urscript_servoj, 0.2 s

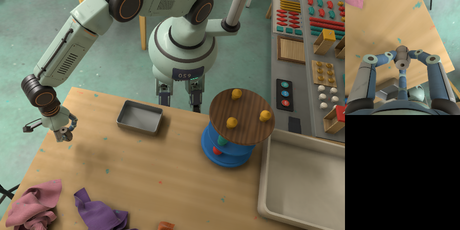R joints 55 52 72 7 52 120, 344 -515 99, 1 -1 -100, -100 -1 -1, 29, tips 0 -22 146, 19 11 146, -20 12 146. Torso joints 291. Base. Camera 828 -226 962, -51 12 -85, 13 99 6
servoj([0.9567, 0.9150, 1.2499, 0.1266, 0.9009, 2.0972])
rq_move(203)
set_thumb([0.000, -0.022, 0.146])
set_index([0.019, 0.011, 0.146])
set_middle([-0.020, 0.012, 0.146])
set_torso([0.291])
set_base([0.000, 0.000, 0.0000])

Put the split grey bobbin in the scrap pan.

servoj([0.9377, 0.7780, 1.4241, 0.1276, 0.8695, 2.1018])
rq_move(230)
set_thumb([0.000, -0.017, 0.144])
set_index([0.012, 0.006, 0.143])
set_middle([-0.013, 0.008, 0.143])
set_base([0.000, 0.000, -0.0001])
